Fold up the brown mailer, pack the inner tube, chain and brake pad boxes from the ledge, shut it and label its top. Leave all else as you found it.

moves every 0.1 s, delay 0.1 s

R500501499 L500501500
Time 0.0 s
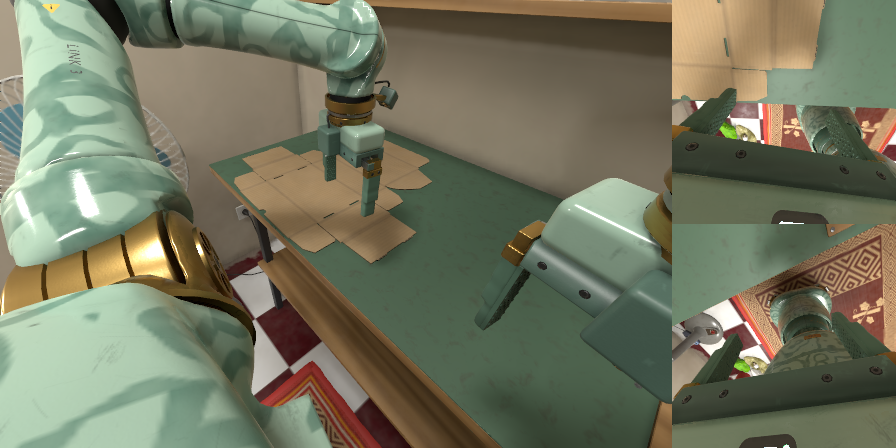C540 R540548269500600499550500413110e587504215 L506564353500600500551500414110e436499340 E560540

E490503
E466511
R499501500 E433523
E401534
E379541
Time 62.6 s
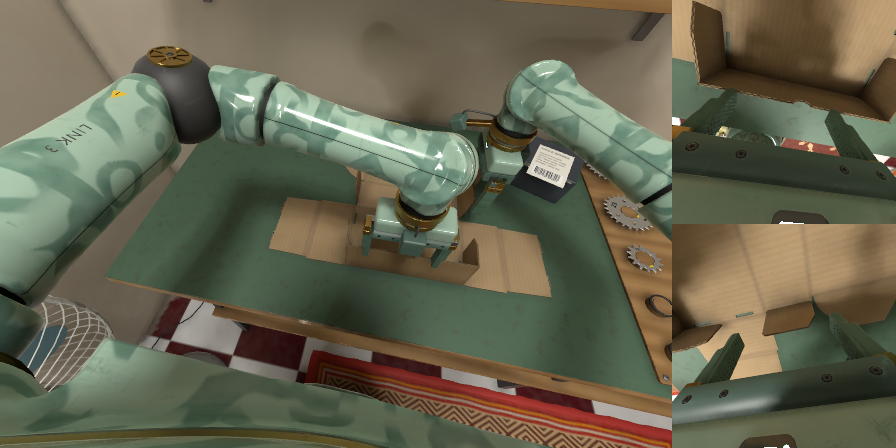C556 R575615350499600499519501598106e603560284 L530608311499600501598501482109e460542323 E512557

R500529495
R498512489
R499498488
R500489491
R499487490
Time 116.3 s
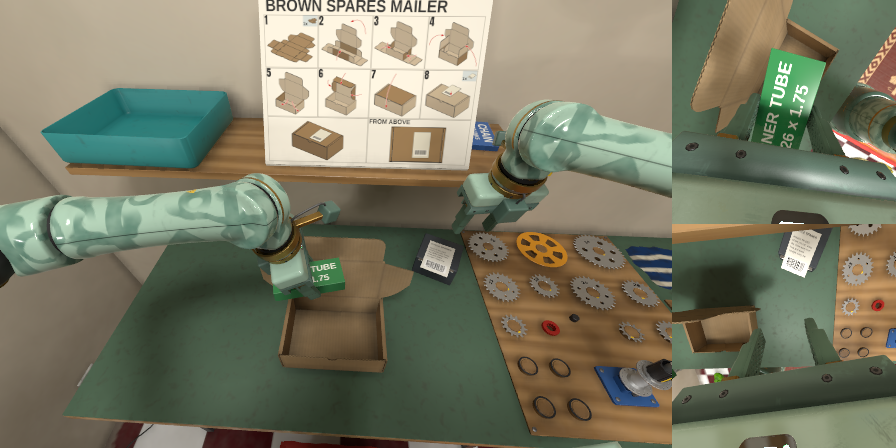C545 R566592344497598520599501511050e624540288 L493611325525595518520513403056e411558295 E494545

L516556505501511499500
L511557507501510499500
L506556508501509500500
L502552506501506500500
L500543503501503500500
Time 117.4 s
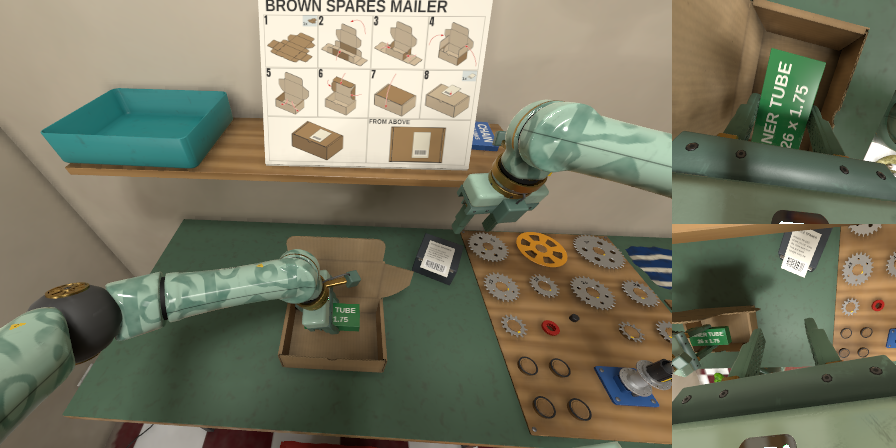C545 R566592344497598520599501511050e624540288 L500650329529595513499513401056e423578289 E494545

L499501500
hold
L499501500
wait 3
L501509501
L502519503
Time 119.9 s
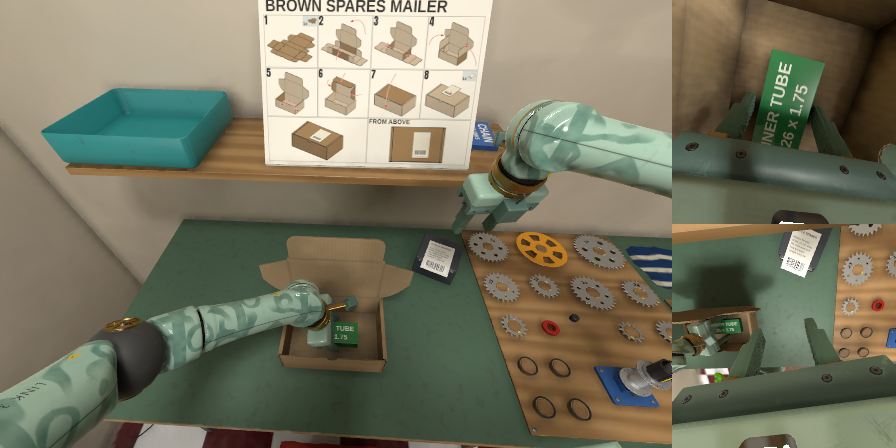C545 R566592344497598521599501511050e626539286 L500676330530595512500512401067e433589284 E494545

R535460525514503502500 L495468496
R535464529513503502517 L497460496
R533468536511503502500 L497457496500500500500
R531471542510502501505 L494456495500499500500e477477510
R525476547509502501500 L482458494499492500500
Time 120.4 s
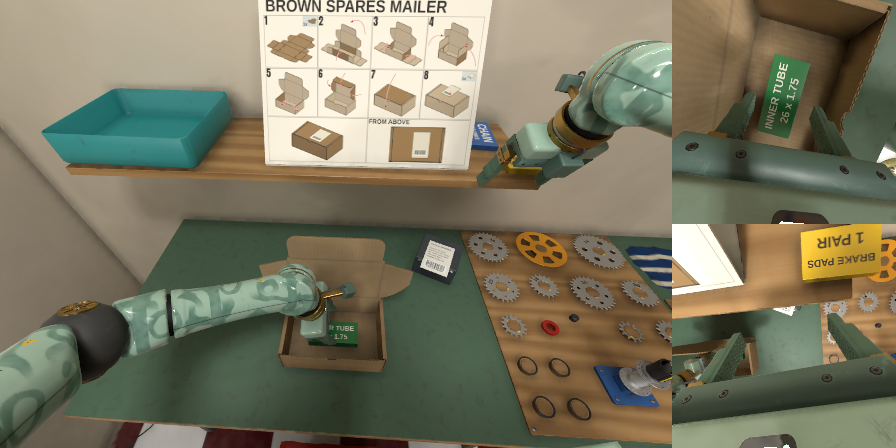C545 R585571362495590544600503506106e629536281 L498655328529595513501513401067e420580288 E494545

R519482551508502501500 L468462492497485500500
R512487555506501501500 L459464492497481499500
R505492557505501500500 L455466493497478499500
R499496558505501500500 L453466494496476500500
R495499554504501500500 L453466496496476500500
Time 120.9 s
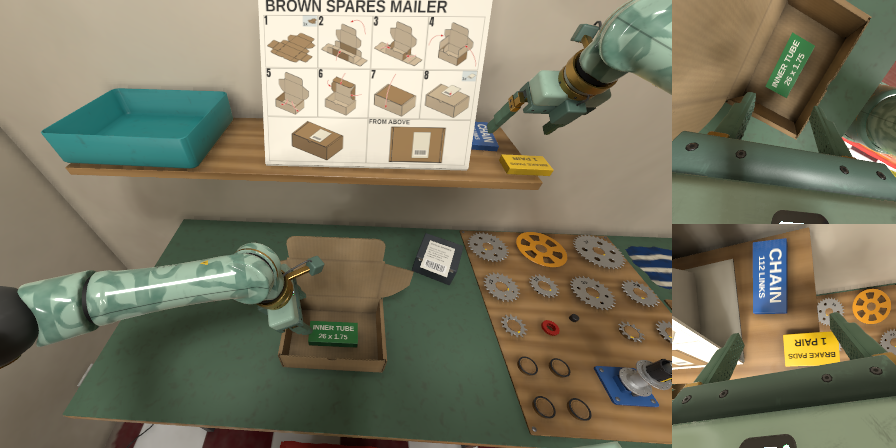C545 R593563391494585553600505504106e616536297 L479634324525595519533510406067e398568282 E494545

R495501533503501500500 L453467499496474500500
L452467501496472500500
L452466503496471500500
L452467505496470500500
L452469507496469500500
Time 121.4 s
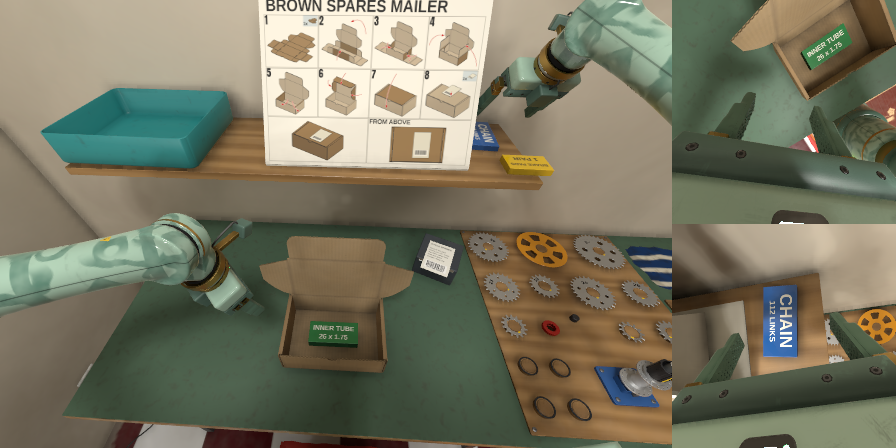C545 R591563403494583556600505504106e609535303 L453615324515596524575504434067e381554273 E494545

L451471509496468499500
L451472508496467499500
L452473507496468500500
L451473505496468500500
L453475503497470500500
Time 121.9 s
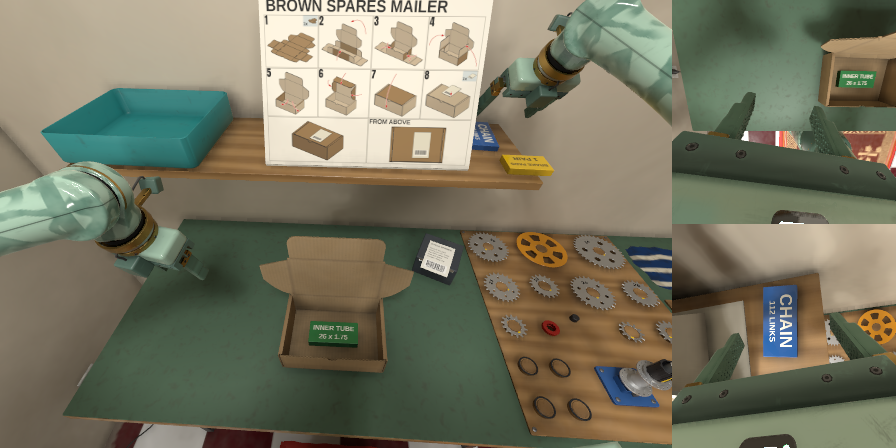C545 R591563403494583556600505504106e609536303 L427599327503597523599500489067e373543263 E494545

L471485501498481500500
L489495500
hold
hold
hold
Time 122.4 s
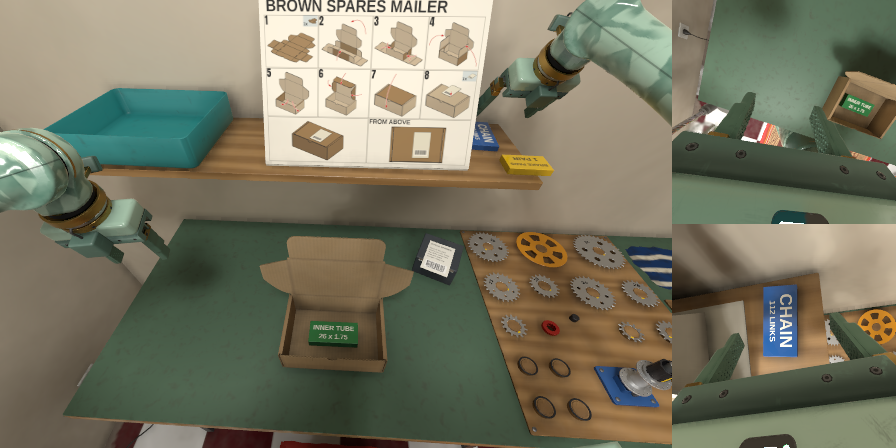C545 R591563403494583556600505504106e609535303 L416593328498598521599500512067e371540260 E494545

hold
R499500500 L500501499
R498500501
R499500500
L500502499
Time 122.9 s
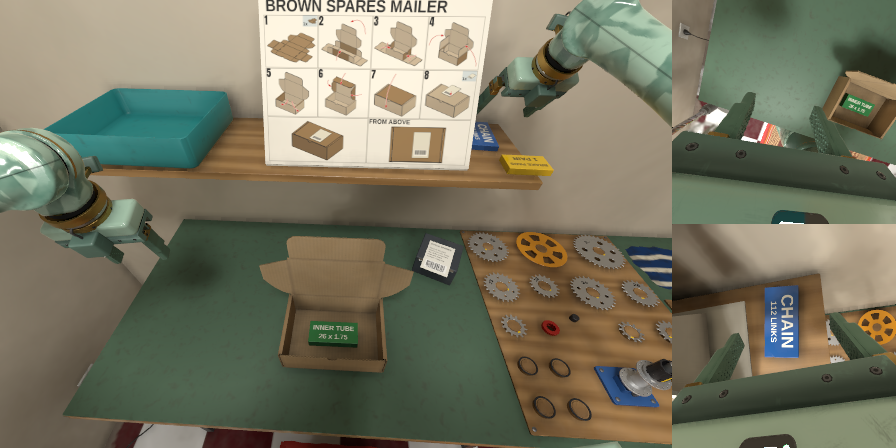C545 R591563403494583556600505504106e608535303 L416593328498598521599500512067e371540260 E494545

hold
hold
R500512501498502499497
R500523502497504498500
R500527502497504498500e495504504 L500501500
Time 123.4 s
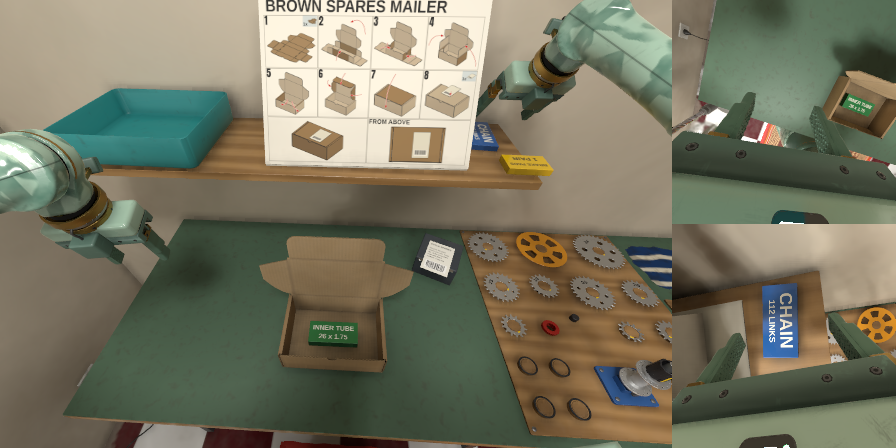C545 R591567403497584554600503501103e607537304 L416593327498598521599500512067e371540260 E494545

R499525503497503499500e493503505
R500520505
R500516506
R500512506
R500510505
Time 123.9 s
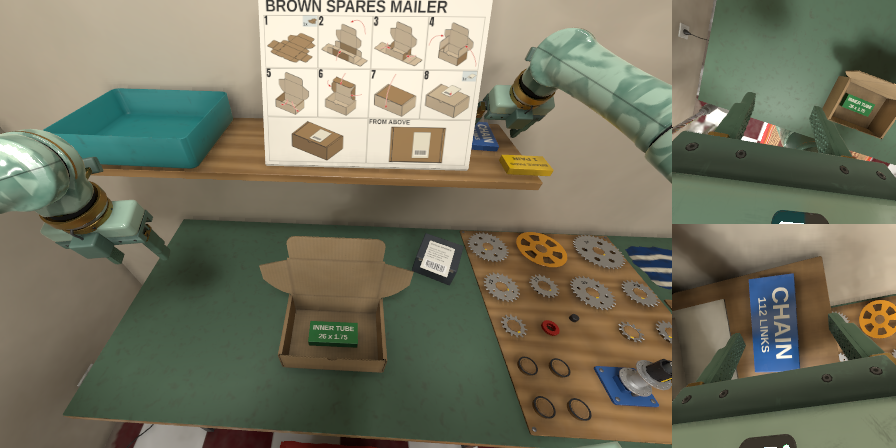C545 R591578406499586552600502498103e603539307 L416593327498598521599500512067e371540260 E494545

R500506502500501500500
hold
hold
hold
R500501500500500500460
R500501500500500500460
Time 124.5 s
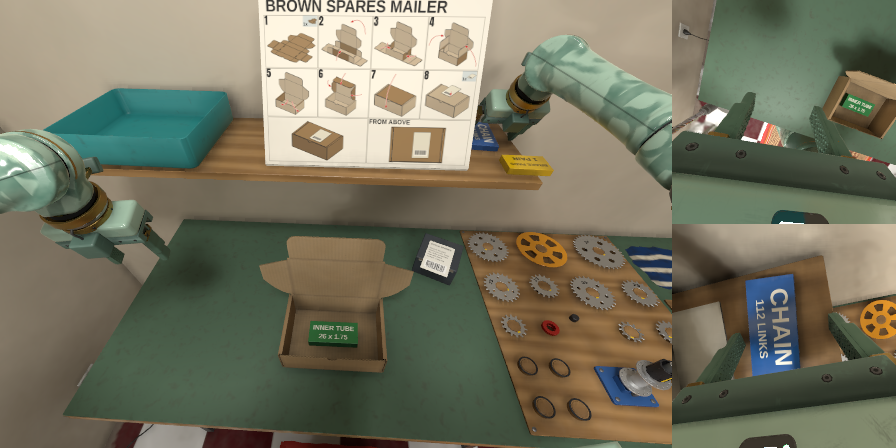C545 R591579407500586552600502497103e602540307 L416593327498598521599500512067e371540260 E494545

R500500499500500500460
R501500499500500500483
hold
hold
hold
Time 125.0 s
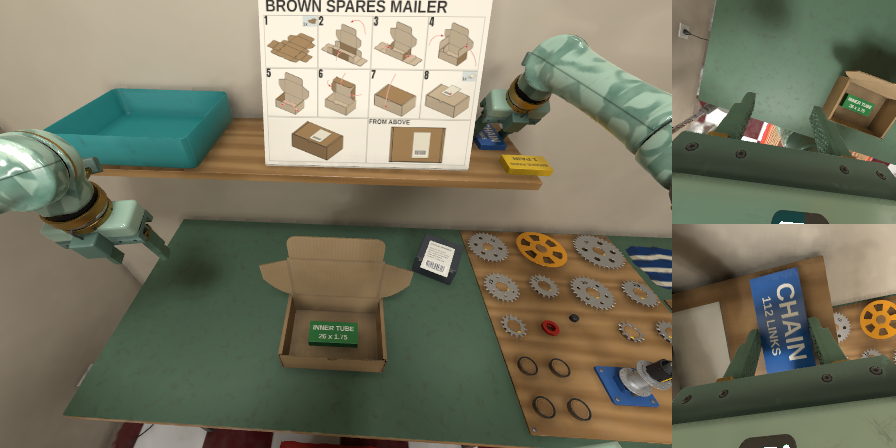C545 R591579407500586551600502497058e602540307 L416593327498598521599500512067e371540260 E494545

hold
R500493499
R502485497
R505478491501499500500
R507475481501497500500
R504478464500489500500
R499486448500480500500
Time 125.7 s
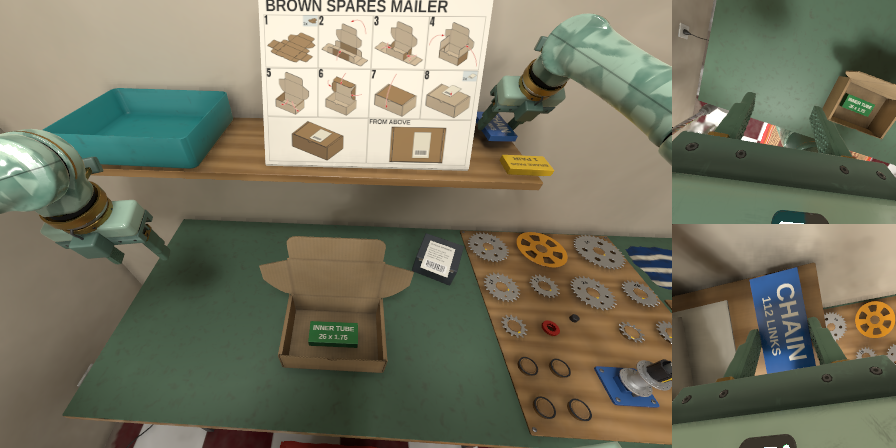C545 R593569401497585552600502501058e612537301 L416593327498598521599500512067e372540260 E494545

R496492440500475500500
R494494439499474500500
R491497440499473499500
R488500441499472500500
R485505443499472500500
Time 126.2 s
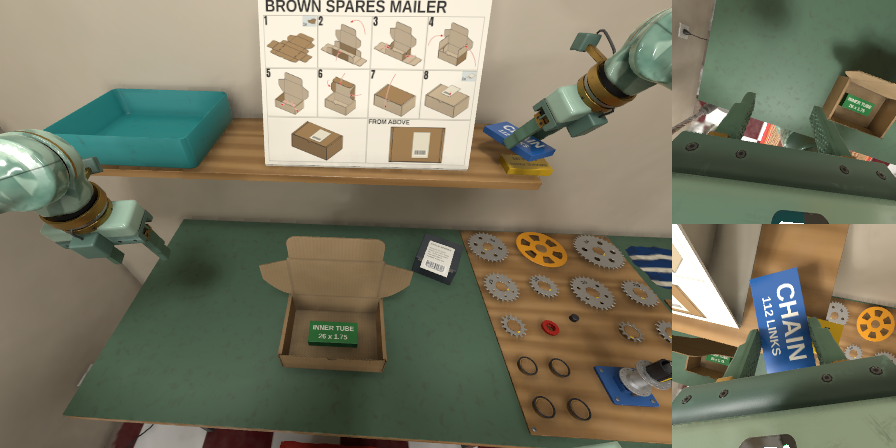C545 R590565370475586545589501547058e631538278 L416593327498598521599500512067e371540260 E494545

R482510445500472500500
R476517450500472500500
R470524456499474500500
R464531462499476500500
R461535468499479500500
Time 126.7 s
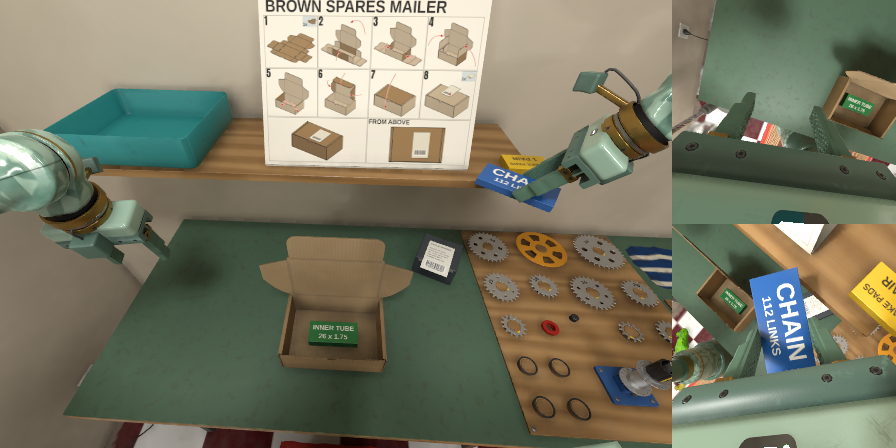C545 R577574343457586527555501583058e636538265 L416593328498598521599500512067e371540260 E494545

R459539475500482500500
R458540480500485501500e494509515
R458540484500488501500
R457540487500491500500
R457541489500492500500
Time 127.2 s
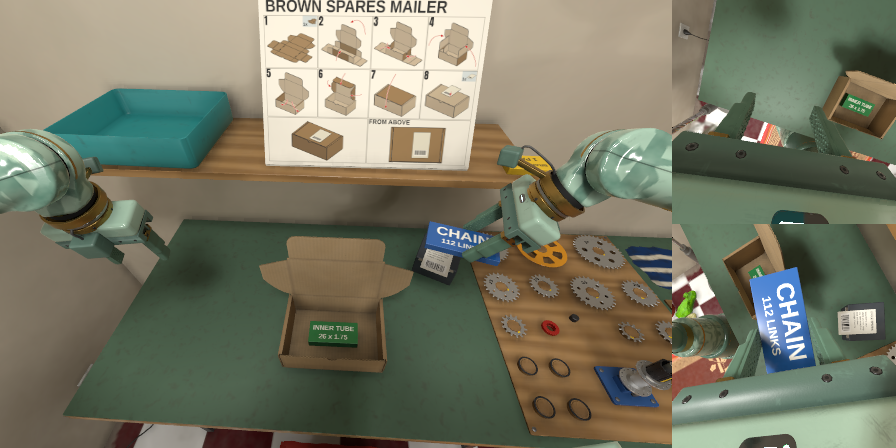C545 R555595331450586513529502596058e632545274 L416593328498598521599500512067e371540260 E494545

R457541491500493500500
R457541492500494501500
R456541492500494501500
R457540493500495500500
R456540495500496500500
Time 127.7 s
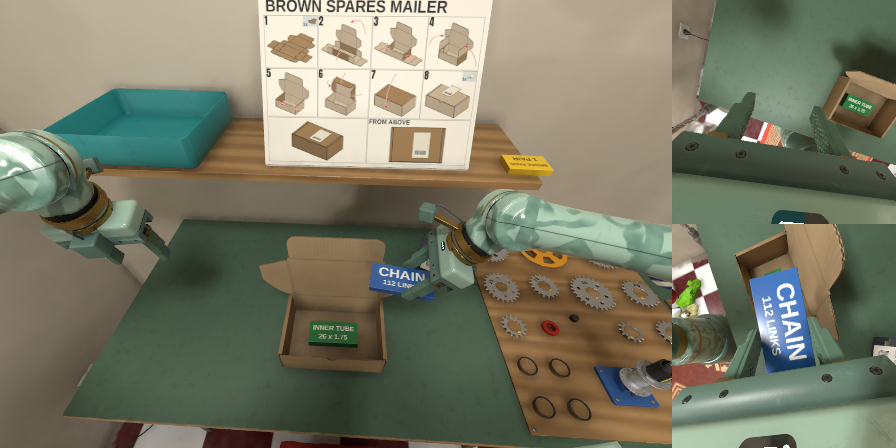C545 R531617327449586506516502599058e619560288 L416593327498598521599500512067e371540260 E494545

R456541495500497501500
R457540495501497501500
R457541495501497500500e462527514
R460541496500497500500e462525511
R473540497e471523503
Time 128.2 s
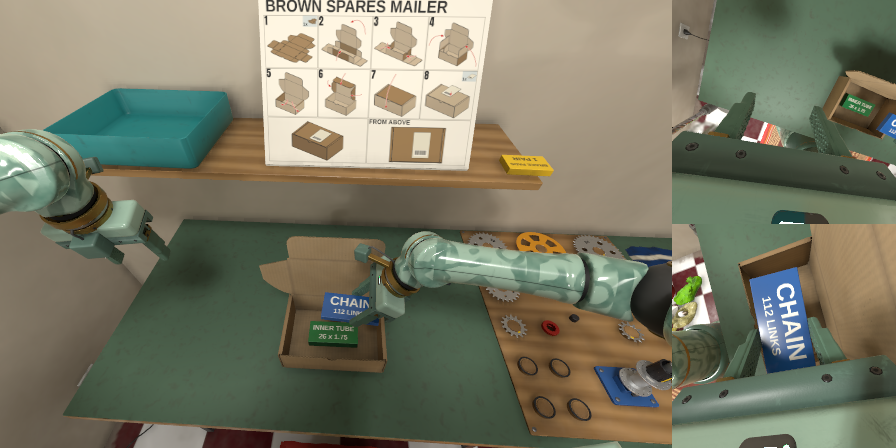C545 R507640324449586503510502599058e598577297 L416593327498598521599500512067e371540260 E494545

R486537498e481519497
R496523498e491511497
R500508499e498503499
Re501499500
hold
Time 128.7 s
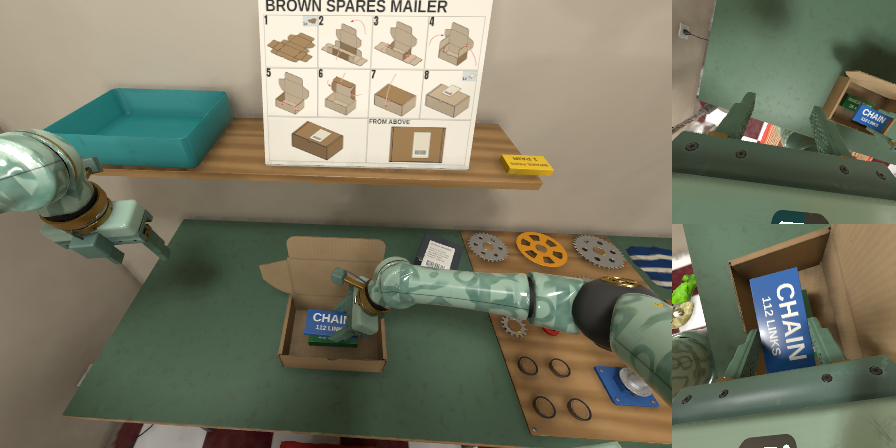C545 R502652323449586502509502600058e593582296 L416593327498598521599500512067e371540260 E494545

hold
hold
hold
R501501500
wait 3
R502509502501498501500
R504519504501496501500
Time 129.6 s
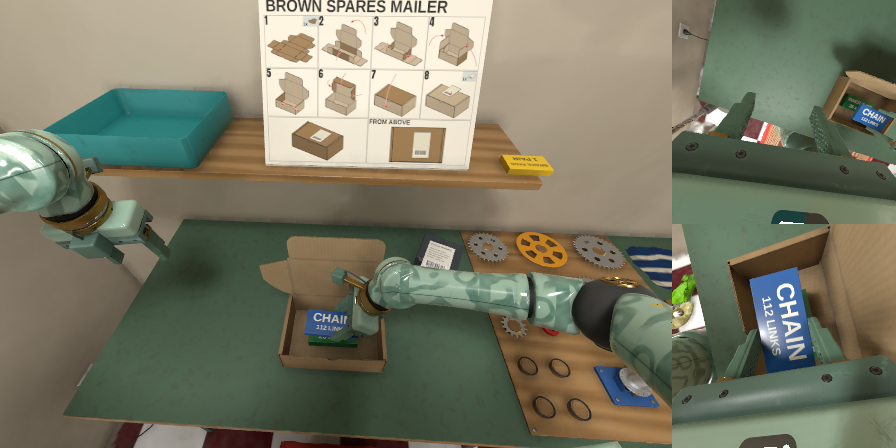C545 R502653324449586502508502600058e593582295 L416593327498598521599500512067e372540260 E494545

R504526503
R502530501
R501529500
R501525500
R501518500
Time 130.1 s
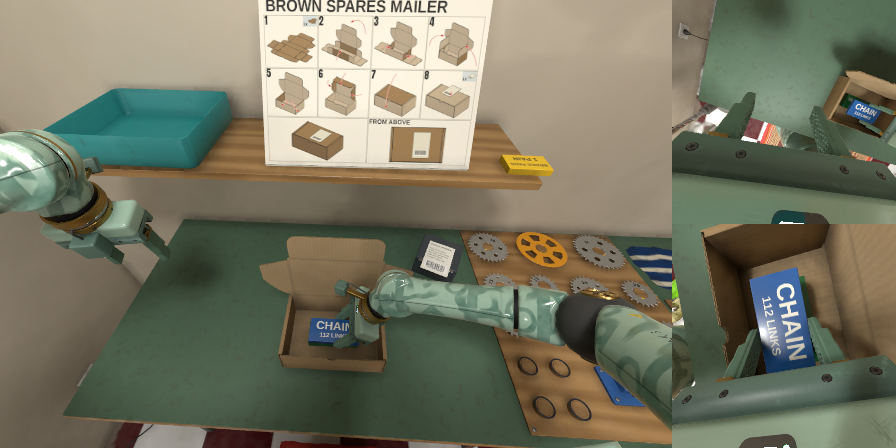C545 R503667325448585501505502600058e588588293 L416593327498598521599500512067e372540260 E494545

R500512500
R500506500
R500502499500500499513
hold
hold
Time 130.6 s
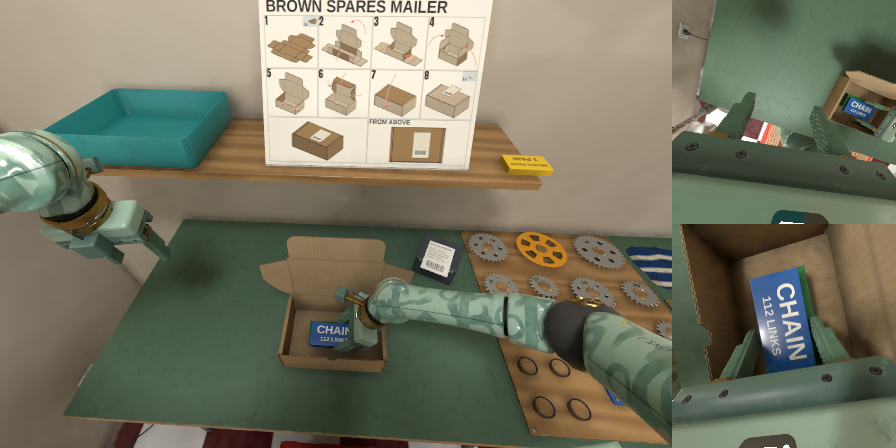C545 R503672325449586501505502600071e586589293 L416593328498598521599500512067e372540260 E494545

hold
R501501500
hold
hold
hold
R505491499
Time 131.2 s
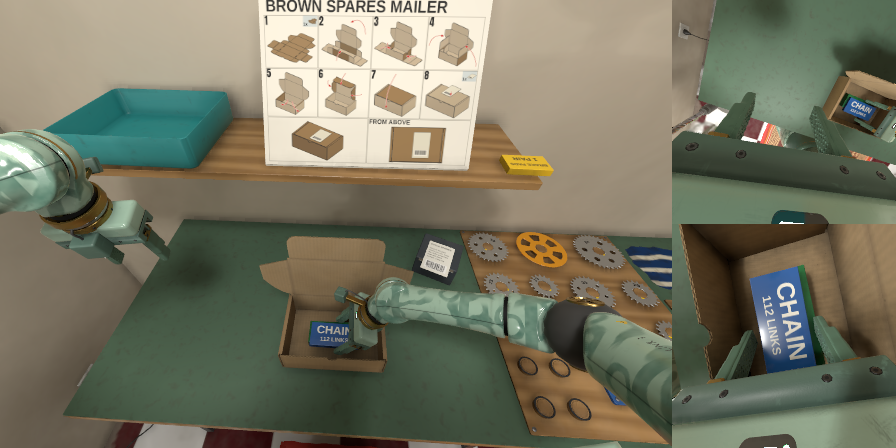C545 R504672325449586501505502600071e586589292 L416593327498598521599500512067e372540260 E494545

R510480499
R508468498
R506460496
R512462494499503500500
R523468494498506500504
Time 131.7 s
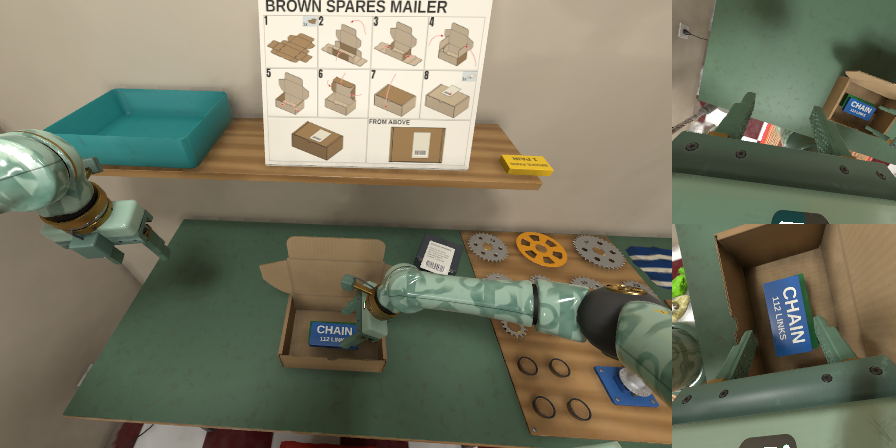C545 R509654323449586502508502600071e598581293 L416593327498598521599500512067e372540260 E494545

R539477496498510499500
R553486497498514498500
R559490497497515498500
R560490497497516498505
R559489497497516498500
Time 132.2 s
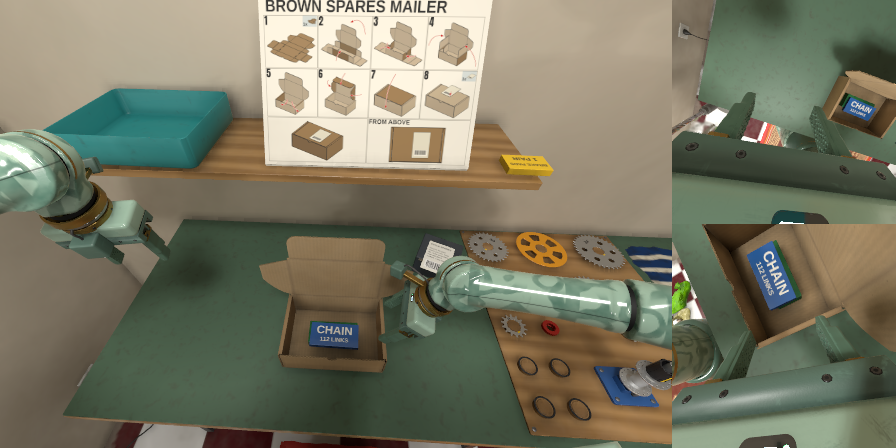C545 R536645322454588511533505594080e619569282 L416593327498598521599500512067e371540260 E494545

R558485500497516498503
R555479504497517497500
R552473508497519497503
R550469510497519497500
R549468510497519497504
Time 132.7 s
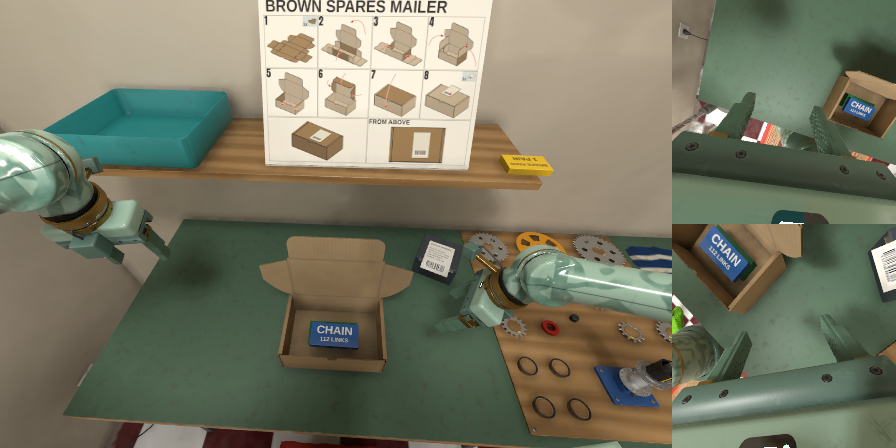C545 R566631325464591521563507577086e634552268 L416593328498598521599500512067e371540260 E494545

R542463514497519497500
R536458519497519497504
R532455521497519498500
R528454523497518498504
R521453525497517497500
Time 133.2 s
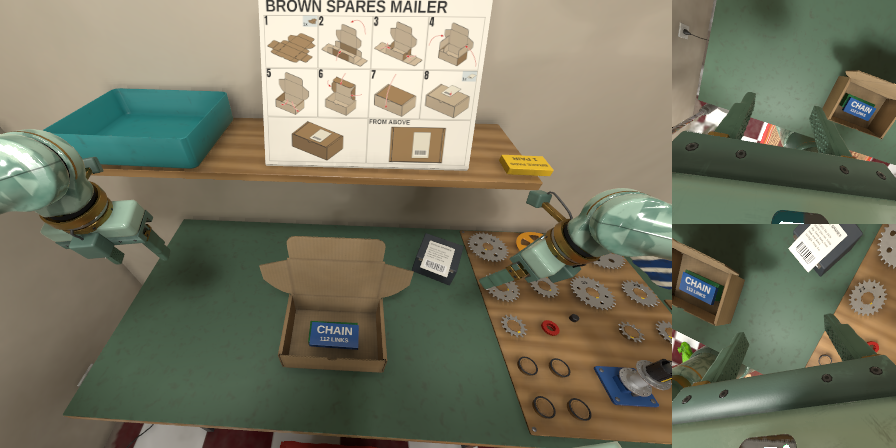C545 R586607335477593527587507550098e638541261 L416593328498598521599500512067e371540260 E494545

R516452528498517497503
R512451530498516498500
R509451530497515498500e490497529
R506452532497515497500
R504453535498515497500
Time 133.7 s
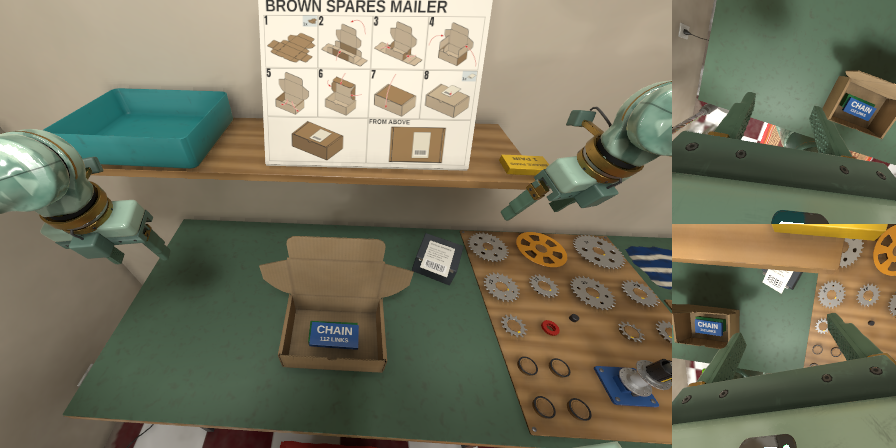C545 R592580351490596528598504521101e633540274 L416593327498598521599500512067e371540260 E494545

R503455538498514498500
R506460540498514498503
R515476540499514497500
R522493537499512497500
R516501523499507498500
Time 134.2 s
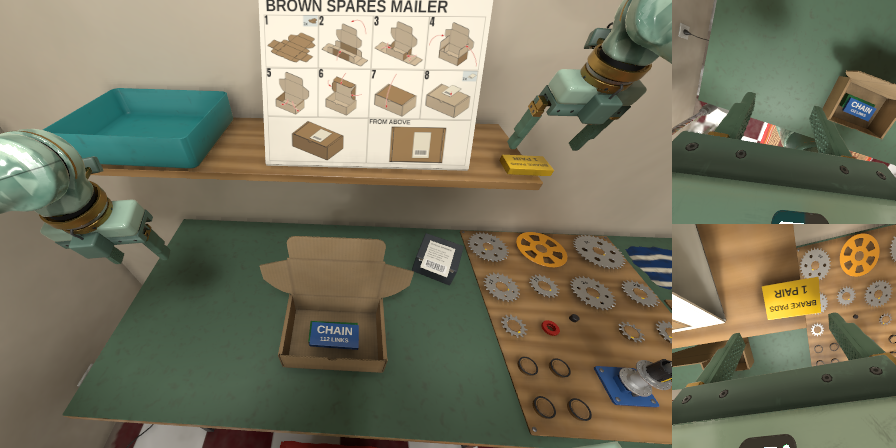C545 R599563372500597525600501495104e620535293 L417593327498598521599500512067e372540260 E494545

R506502508
hold
hold
R500501499501500500500
hold
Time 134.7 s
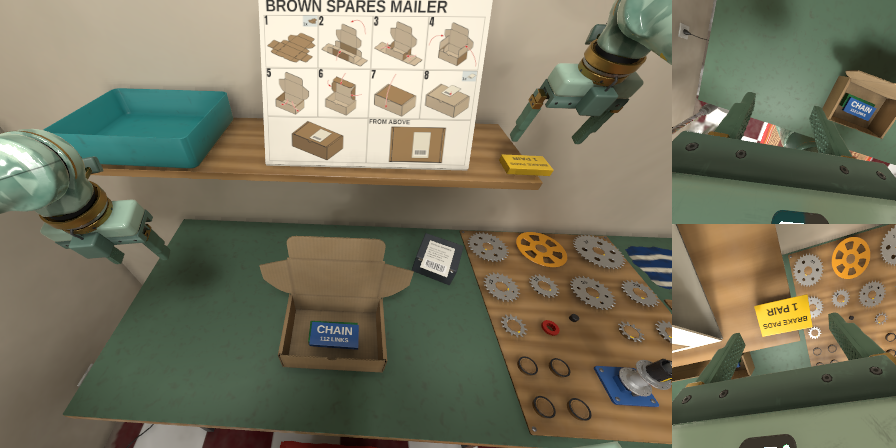C545 R600563374502597525600500493104e619534295 L416593328498598521599500512067e372540260 E494545

R500507501
R498515502
R497521502501501500500
R498523502501502500500
R499522503
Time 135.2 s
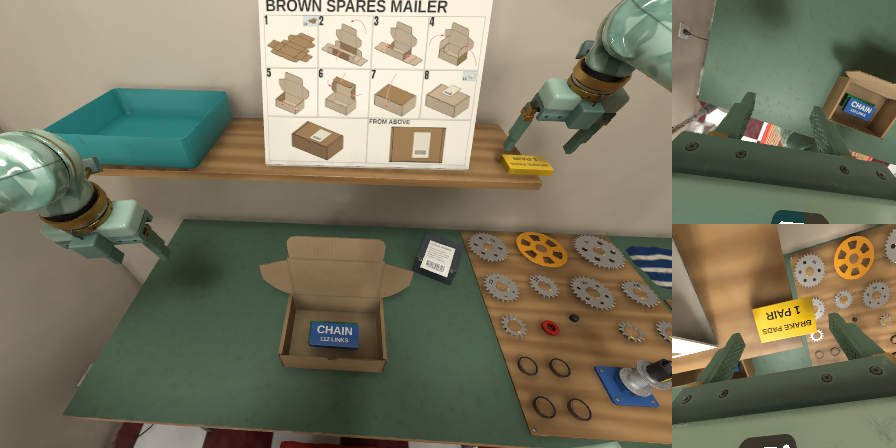C545 R600571375502597526600500492104e619538294 L416593327498598521599500512067e371540260 E494545

R500520503
R500517503
R500514503
R500509502
R500504501
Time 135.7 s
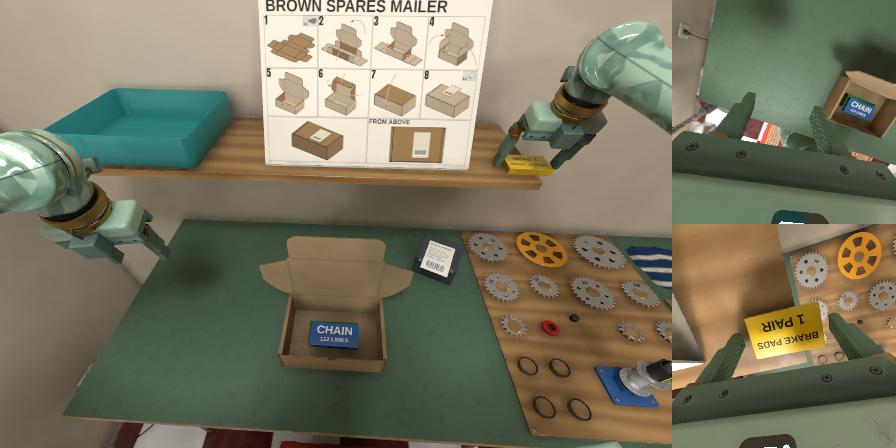C545 R600579377502597526600500491104e619541294 L416593327498598521599500512067e371540260 E494545

hold
hold
R500501499500500500470
hold
hold
hold
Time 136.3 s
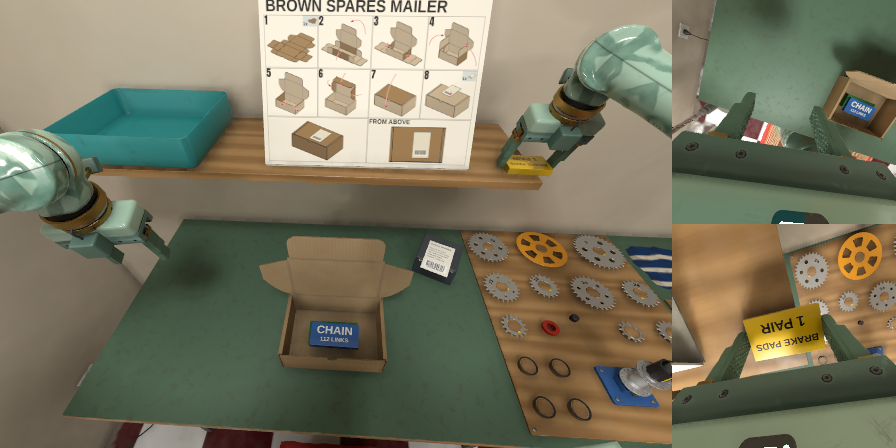C545 R600579377502596526600500491084e618541294 L416593327498598521599500512067e371540260 E494545

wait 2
R500493500
R500485499
R496478496
R488477491
R472486481
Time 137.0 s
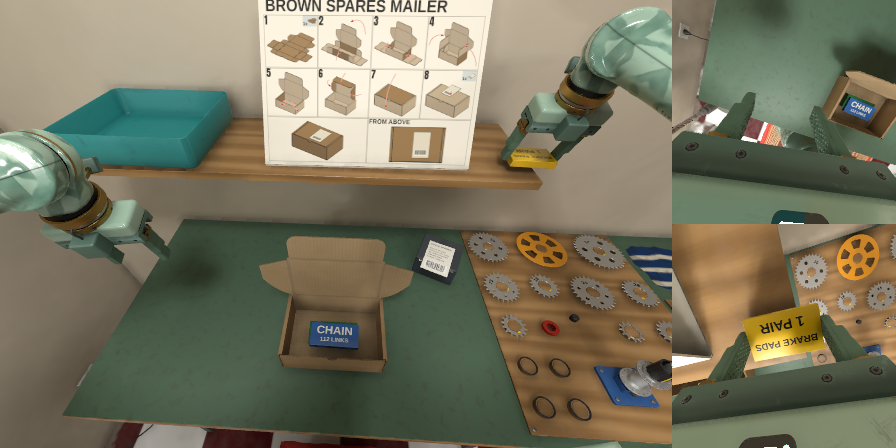C545 R598572376502596526600500491084e618538295 L416593327498598521599500512067e371540260 E494545

R458497471
R452502466
R450503465
R450506467
R449509467499499501500
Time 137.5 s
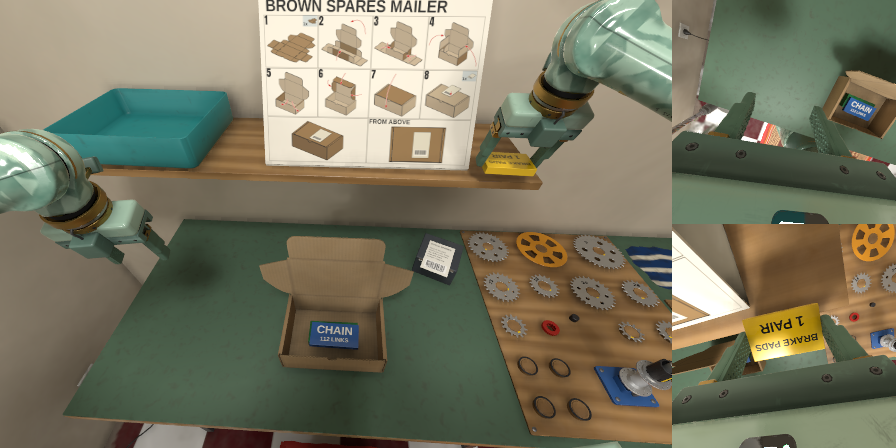C545 R575570360503596527600500491084e620536293 L416593328498598521599500512067e371540260 E494545

R449510468
R450512469
R450517470
R451523472499499500500
R454530475
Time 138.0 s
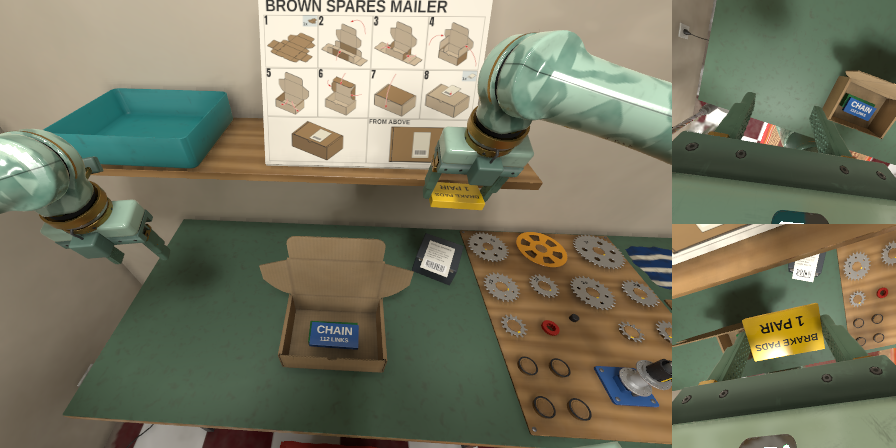C545 R548577343502596527600500492084e611536302 L416593328498598521599500512067e371540260 E494545

R457535479499499501500
R461541483
R464546485500499501500
R468549487
R471551489e473535506
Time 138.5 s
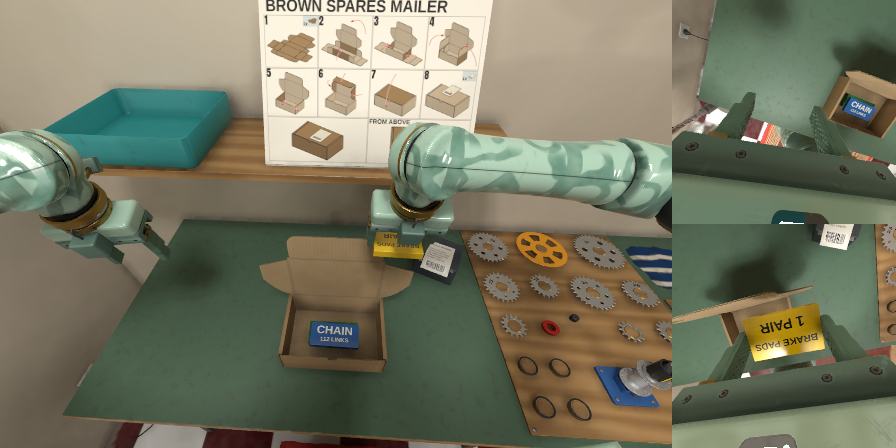C545 R526598333502597526600500493084e595548310 L416593327498598521599500512067e372540260 E494545

R472553491500499501500e474539502
R473554492e474538499
R474553491
R475553491
R475554491
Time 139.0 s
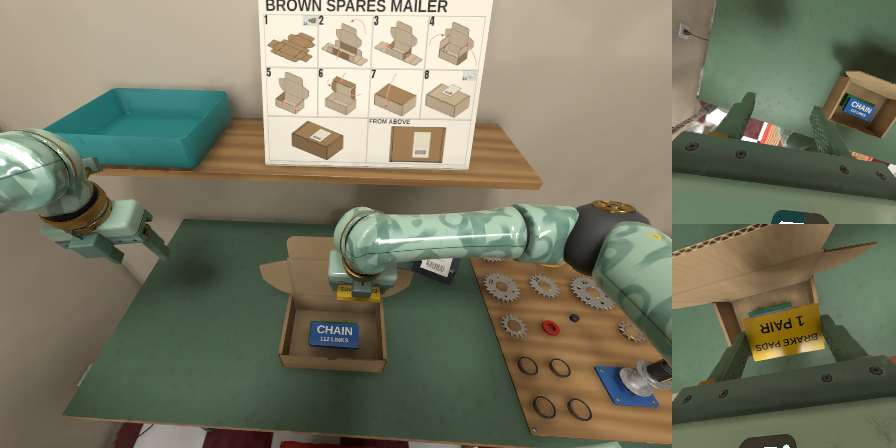C545 R511627328502597525600500494084e580568310 L416593327498598521599500512067e372540260 E494545

R477554491500499500500
R484549494
R492542497
R498525499
hold
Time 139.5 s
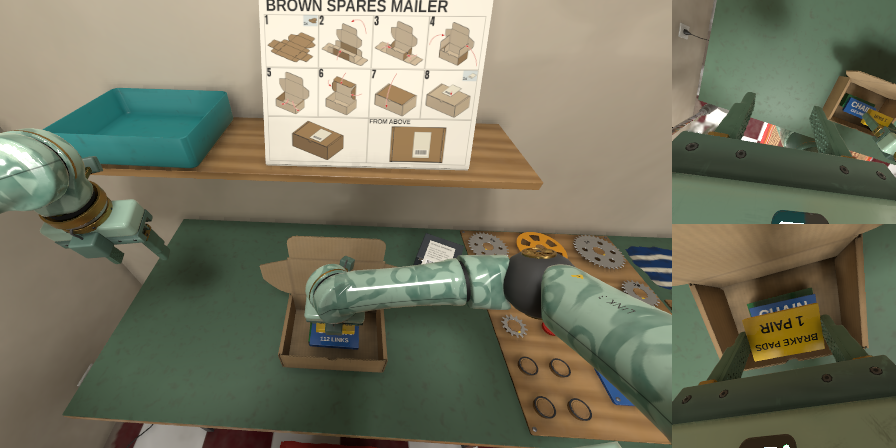C545 R502652324502597525600499495084e571581304 L417593327498598521599500512067e372540260 E494545

hold
hold
hold
hold
R499509504
R498517507
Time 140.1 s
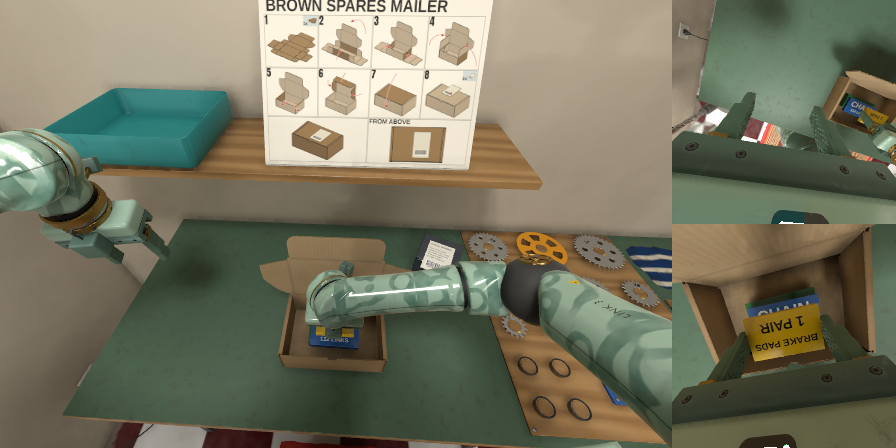C545 R502654325502597526600500495084e570581304 L416593327498598521599500512067e371540260 E494545

R498523506
R499526503501500501500
R500524501
R500520500
R500515499
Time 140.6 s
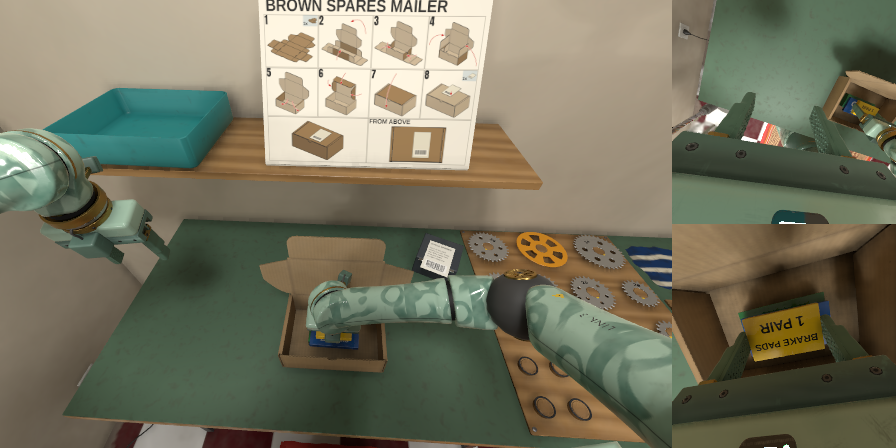C545 R501666327501597526600500495084e566586300 L416593327498598521599500512067e371540260 E494545

R500510500
R500505500
R500502499500500500514
R500502499
hold
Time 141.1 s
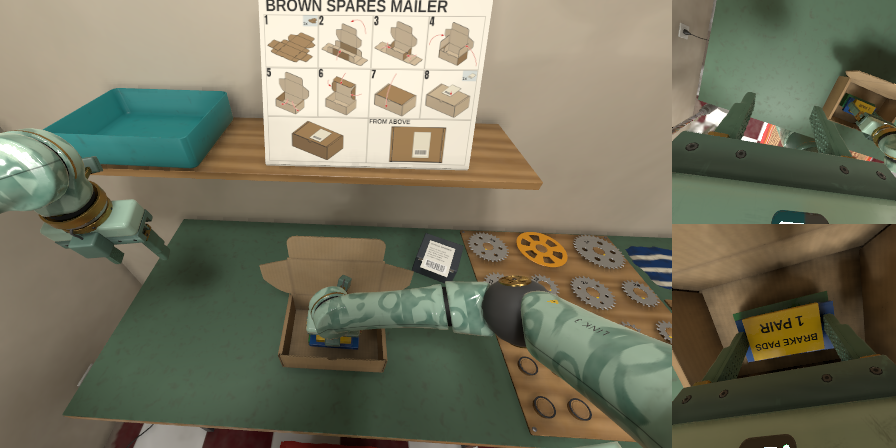C545 R501669327501596526600500495098e566587299 L416593327498598521599500512067e371540260 E494545

hold
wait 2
R500490497 L510510507503513497494
R500478495e508489508 L520520515506526494488
R500468494 L523524517508531493500
R503463494500499500494 L523523516509532493493
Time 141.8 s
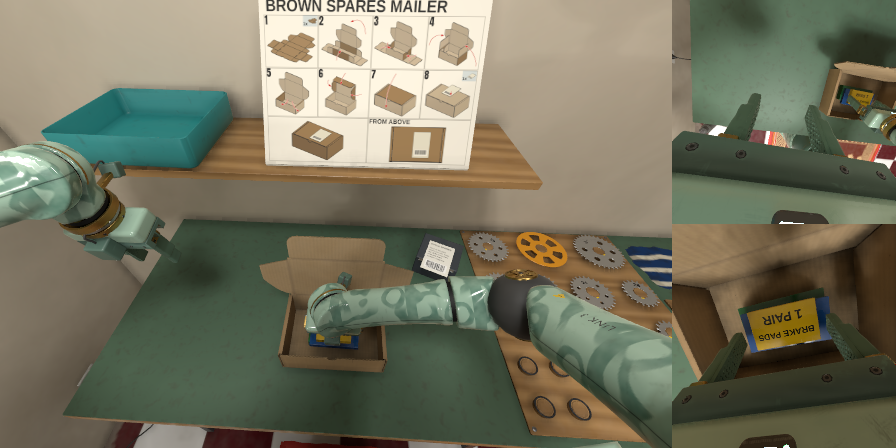C545 R501660325501596526600501495098e569584302 L423600333512596526598493480055e372545261 E494545

R516469497501496501500 L523522515509531493500
R532479502502491501490 L524523515508531493494
R545488508503487502500 L524523515508532493500
R553493510503485503489 L524523515509532492500
R555493508504482503500e563475483 L523523514509531492500
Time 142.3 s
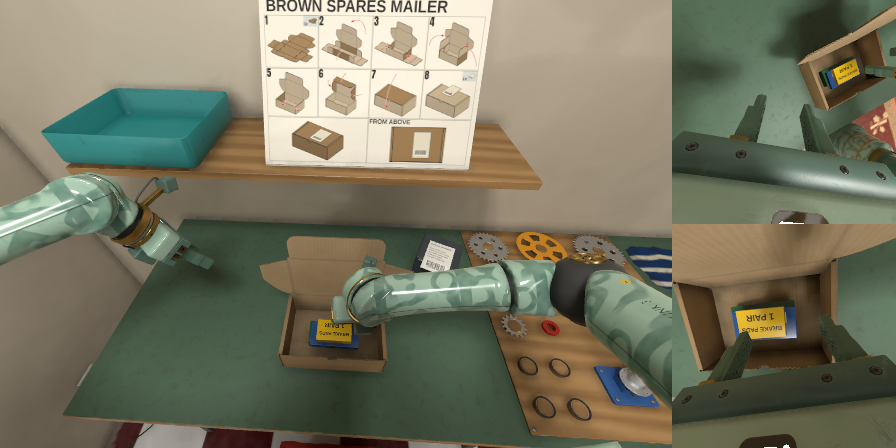C545 R519649327492595530599504513072e592576300 L436612341540588523567488427042e377556266 E494545

R554490506505478504485e562470478 L522523513509531493500
R551486504506474505500e559468471 L521523513509531493500
R547483503507472506487e553465467 L521524513508531493497
R539482503507470506500 L521524513508531493500
R529482504507469506496 L519522511508529494500
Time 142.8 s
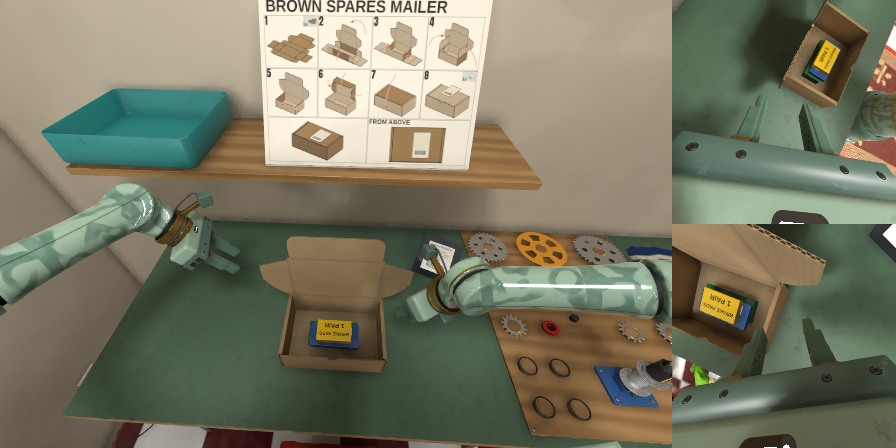C545 R545640330467590530580509560044e622559286 L448624349561579504512496401039e393569278 E494545

R520483506507471505500 L512514506505517496500
R513484508507473505500 L504505502502505499500
R507486511506473505500
R503489516506473505500e499500502
R501491521507472505500e494510506
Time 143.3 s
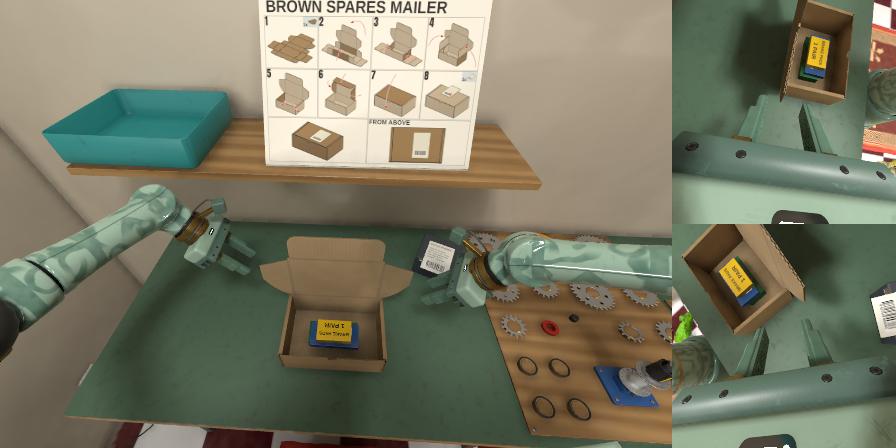C545 R553632336446582517538506592040e627551282 L451628350564577498496500400039e400571282 E494545

R498493526507470506500
R496494523506475506500
R496496512503487504500
hold
hold
